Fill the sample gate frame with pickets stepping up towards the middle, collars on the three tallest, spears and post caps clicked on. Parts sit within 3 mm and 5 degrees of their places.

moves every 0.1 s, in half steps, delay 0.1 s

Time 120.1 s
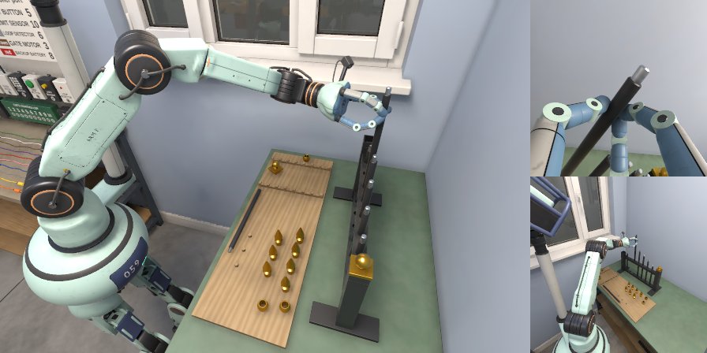C542 R558587394581501442442496419007t500481646i502506644m491506643e433553399

R500588500
R500588500
R500586500
R500580500
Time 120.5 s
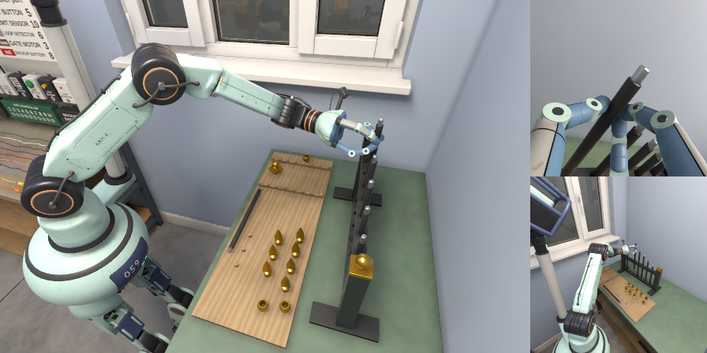C542 R558607394581501442442496419007t500481646i502505644m491506643e438560401

R500566500
R500548500
R498530501
R498514501
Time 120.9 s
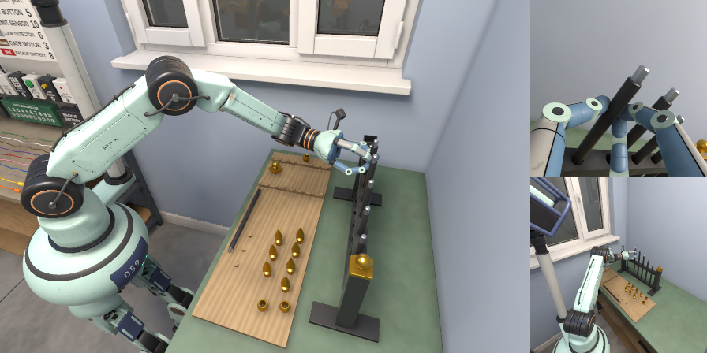C542 R559620394581501442442496419007t500481646i502505644m491506643e442568402

R500506500
hold
hold
hold
R500500500
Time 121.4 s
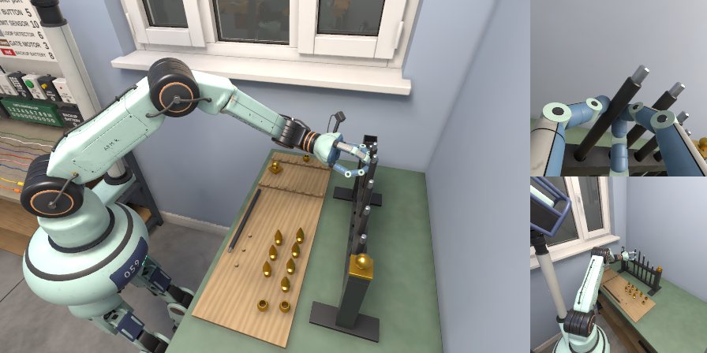C542 R559621394581501442442496419007t500481646i502505644m491506643e443569403

R500504500
R500508500
R500510500
R499510498
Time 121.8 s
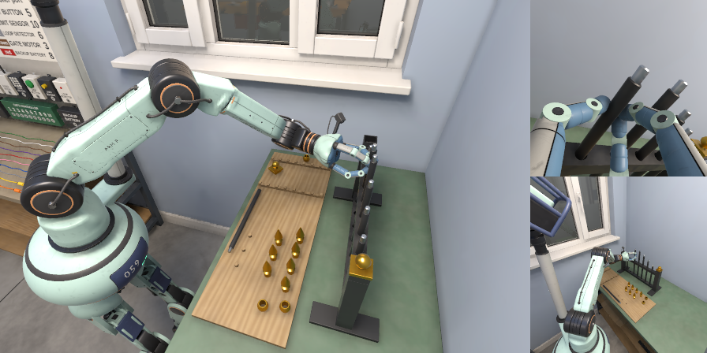C542 R559623394581501442442496419007t500481646i502505644m491506643e443570403

R499508498
R500510500
R500510500
R500510500
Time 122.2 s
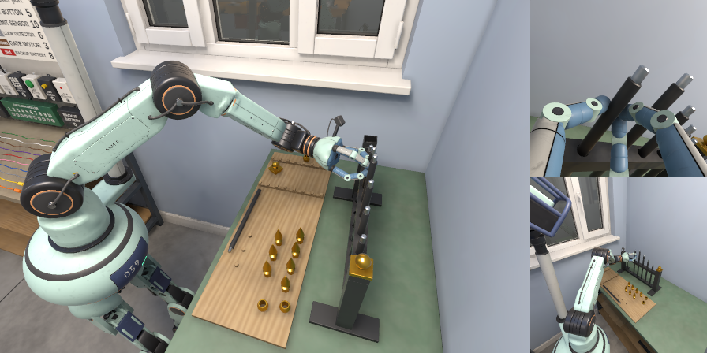C542 R559625393581501442442496419007t500481646i502505644m491506643e444571403

R500510500
R500510500
R500508500
R500506500
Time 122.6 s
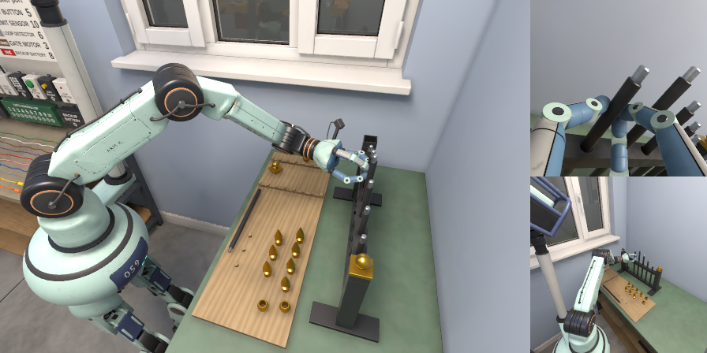C542 R559627393581501442442496419007t500481646i502505644m491506643e445572403

hold
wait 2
R501500502t500511495i490491493m509494495
R502500503t500499500i499500500m501500500
Rt500498500i502501500m498501500
